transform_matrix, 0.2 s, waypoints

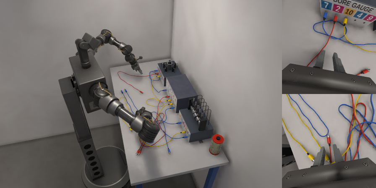R 330 -255 62, 21 40 -89, 89 -46 0, 26. L 587 328 93, 46 -10 -88, -20 -98 0, 26. Base. Camera -83 -1320 1413, 27 69 -67, 91 -41 -4
right matrix: 0.408 0.889 0.208 0.330 0.792 -0.458 0.404 -0.255 0.454 0.000 -0.891 0.062; gripper: 0.026
left matrix: 0.864 -0.203 0.460 0.587 -0.178 -0.979 -0.097 0.328 0.470 0.002 -0.883 0.093; gripper: 0.026
base: 0.000 0.000 0.000

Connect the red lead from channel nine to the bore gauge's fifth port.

right matrix: 0.409 0.889 0.206 0.342 0.791 -0.458 0.406 -0.233 0.455 -0.003 -0.890 0.036
left matrix: 0.864 -0.207 0.459 0.587 -0.183 -0.978 -0.097 0.327 0.469 -0.001 -0.883 0.093
base: 0.001 0.000 -0.001
